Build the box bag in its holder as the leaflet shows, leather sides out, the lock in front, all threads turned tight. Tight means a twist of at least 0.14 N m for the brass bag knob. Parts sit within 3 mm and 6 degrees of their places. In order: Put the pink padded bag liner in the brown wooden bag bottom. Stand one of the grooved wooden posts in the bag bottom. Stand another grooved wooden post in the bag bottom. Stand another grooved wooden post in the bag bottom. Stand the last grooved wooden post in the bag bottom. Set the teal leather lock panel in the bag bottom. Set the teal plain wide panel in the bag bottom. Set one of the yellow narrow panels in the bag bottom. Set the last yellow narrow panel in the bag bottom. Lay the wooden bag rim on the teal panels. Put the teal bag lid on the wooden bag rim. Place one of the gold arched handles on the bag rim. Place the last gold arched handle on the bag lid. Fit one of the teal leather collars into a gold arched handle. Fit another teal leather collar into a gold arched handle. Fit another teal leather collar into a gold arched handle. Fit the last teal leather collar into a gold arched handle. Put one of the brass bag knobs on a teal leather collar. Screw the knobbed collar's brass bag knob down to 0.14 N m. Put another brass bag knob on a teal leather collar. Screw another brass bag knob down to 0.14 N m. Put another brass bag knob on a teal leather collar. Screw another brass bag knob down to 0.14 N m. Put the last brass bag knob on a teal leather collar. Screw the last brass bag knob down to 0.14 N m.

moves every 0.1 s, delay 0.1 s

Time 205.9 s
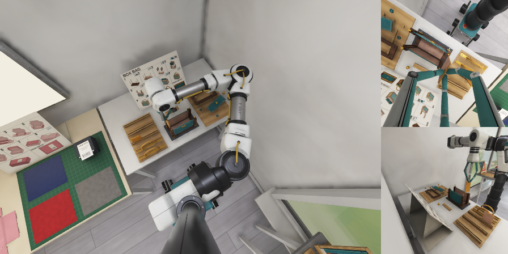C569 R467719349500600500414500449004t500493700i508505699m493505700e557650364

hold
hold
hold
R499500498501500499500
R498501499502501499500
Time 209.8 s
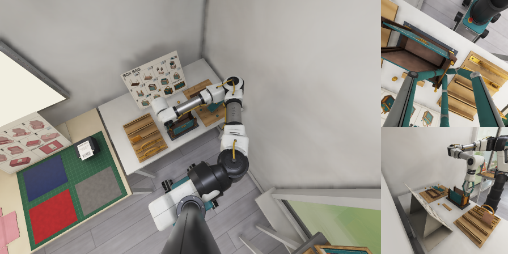C569 R467755349501600503412502452004t500493700i508505699m493505700e555669363

hold
Rt500501500i500499500m500499500
Rt500501500i500499500m500499500
Rt500500499i501500500m499500500
Rt500499500i501500500m499500500
Rt500499500i502501500m498501500
Rt500498500i503501500m497501500
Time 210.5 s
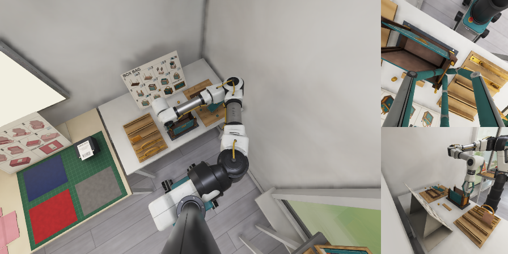C569 R467756349501600503412502452007t500490700i508506700m492506700e555669363

Rt500494499i505503500m495502500
Ri504502500
Rt500497500i501500500
hold
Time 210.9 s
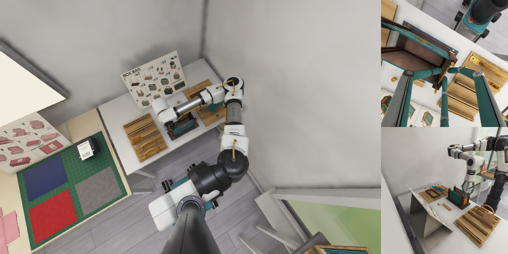C569 R467756349501600503412502452018t500485700i513507700m487508700e555669363

Rm500500499
R499497498
R498495498
R498489498
R498484498
R499485498
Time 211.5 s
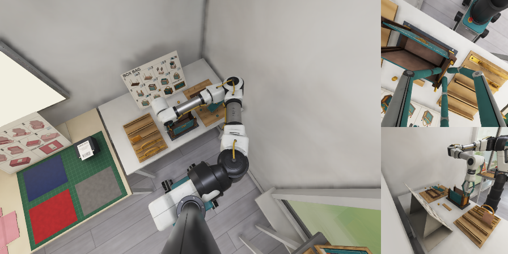C569 R467754349501600503412502452017t500485700i513507700m487508699e555669363

R499490498
hold
hold
hold
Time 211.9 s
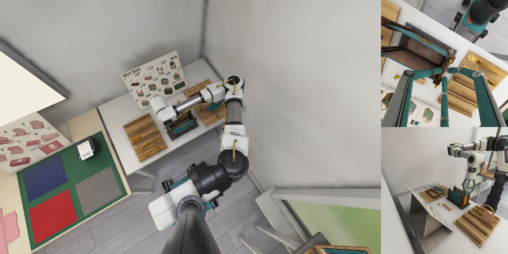C569 R467751349501600503412502452017t500485700i513507700m487508699e555667363

R499488499500502500500t500498499i503501500m498501500
R498477498500506500500t500493499i507504500m494503500
R493470497500512500500
R488471494499518500500t500496500
R479479492499522500500
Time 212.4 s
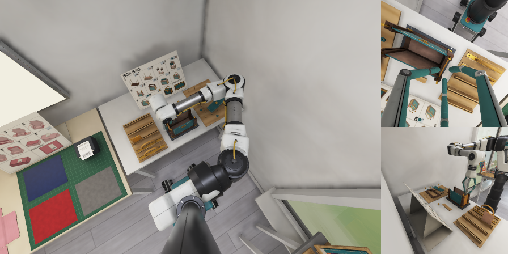C569 R466746349501600503410502457029t500478699i518510700m482510699e555665363

R473488491499524500500e474496503
R469497489500524500500
R468501489500524500500
R468502489500524500500
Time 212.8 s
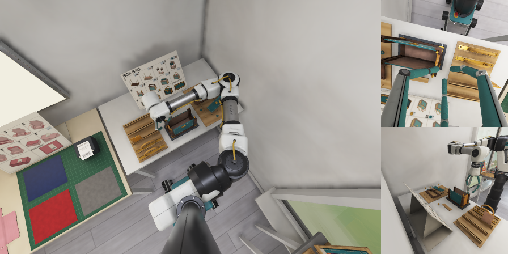C569 R458740346501600502402502482032t500478699i519511700m481511699e546663364

R468502489500524500500
R468503489500524501500
R468503489500524501500
R468503489500524501500
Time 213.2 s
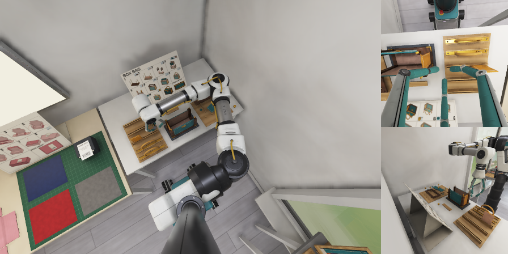C569 R448741343502600501400502510032t500478699i519511700m481511699e535665364

R468503489500524501500
R468503488500524501500
R468503488500524501500e471504494
R468503488500524501500
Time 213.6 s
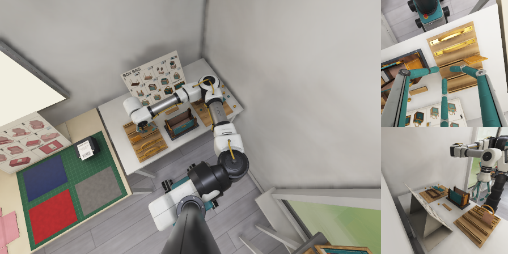C569 R437743340501600500407501537032t500478699i519511700m481511699e525667363

R467503489500524501500
R467503489500524501500
R468503489500524501500
R468503488501524501500
